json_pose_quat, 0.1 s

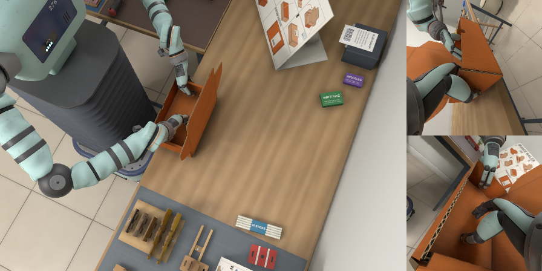R 427 -28 15, 0 1 -100, 18 98 1, 51, tips 13 10 104, 17 74 105, 3 73 105. L 413 128 26, 45 7 -89, -36 93 -11, 4, tips 10 -33 102, 18 -47 104, 5 -52 104. Base. Camera 808 -355 1212, -23 27 -94, 90 43 -9
{"right": {"position": [0.427, -0.028, 0.015], "rotation": [0.001, -0.092, -0.996, -0.005], "gripper": 0.051, "thumb": [0.013, 0.010, 0.104], "index": [0.017, 0.074, 0.105], "middle": [0.003, 0.073, 0.105]}, "left": {"position": [0.413, 0.128, 0.026], "rotation": [0.236, -0.191, 0.953, -0.008], "gripper": 0.004, "thumb": [0.010, -0.033, 0.102], "index": [0.018, -0.047, 0.104], "middle": [0.005, -0.052, 0.104]}, "base": [0.000, 0.000, 0.000]}

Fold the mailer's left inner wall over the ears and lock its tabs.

{"right": {"position": [0.426, -0.030, 0.009], "rotation": [0.001, -0.091, -0.996, -0.001], "thumb": [0.013, 0.008, 0.104], "index": [0.018, 0.073, 0.105], "middle": [0.003, 0.070, 0.105]}, "left": {"position": [0.414, 0.129, 0.027], "rotation": [0.238, -0.192, 0.952, -0.007], "gripper": 0.000, "thumb": [0.020, -0.065, 0.082], "index": [0.016, -0.027, 0.093], "middle": [0.005, -0.037, 0.095]}}
